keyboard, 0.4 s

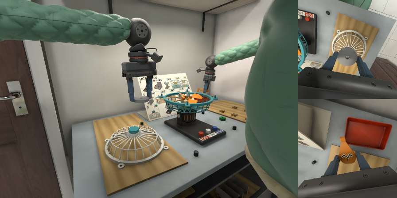R 415 223 1020, -10 99 9, 55 -2 83, 50. L -33 121 487, 0 100 0, -86 0 -51, 58. Base. Camera 1139, -1 26 97, 100 3 0

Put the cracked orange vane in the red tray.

R> d9 f40 w67 k1 e1 j1 x7 L> x13 B 0 0 -0.1
